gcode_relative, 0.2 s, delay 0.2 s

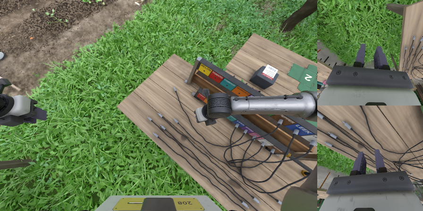R 361 -212 195, 1 -1 -100, 18 -98 1, 25. L 330 450 333, 0 0 -100, 34 -94 0, 25. Base. Head 0 69. Camera 216 0 740, 36 0 -93, 0 -100 0

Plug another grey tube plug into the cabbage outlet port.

T1 G91 G1 X6.0 Y27.1 Z-32.6 A-0.3 B0.1 C8.5 S25.2
